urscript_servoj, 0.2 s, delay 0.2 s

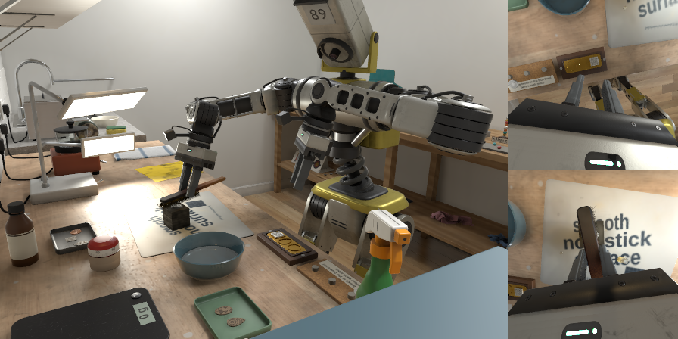R joints 72 45 -73 115 -118 88 57, 469 -157 968, 36 5 -93, 15 -99 0, 24. L joints 94 46 -81 139 -94 87 60, 321 104 1033, 24 -16 -96, -56 -83 0, 34. Torso joints 432. Base. Camera 944 734 1324, -59 -75 -29, -79 62 0
servoj([1.2507, 0.7933, -1.2666, 1.9993, -2.0543, 1.5279, 0.9887]) # right
rq_move(200) # right
servoj([1.6331, 0.8107, -1.4197, 2.4323, -1.6490, 1.5158, 1.0391]) # left
rq_move(176) # left
set_torso([0.432])
set_base([0.000, 0.000, 0.0000])

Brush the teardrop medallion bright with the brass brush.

servoj([1.2821, 0.6807, -1.2932, 1.7528, -2.0619, 1.4614, 0.8728]) # right
rq_move(255) # right
servoj([1.6352, 0.8098, -1.4180, 2.4327, -1.6461, 1.5170, 1.0402]) # left
set_base([0.000, 0.000, 0.0001])
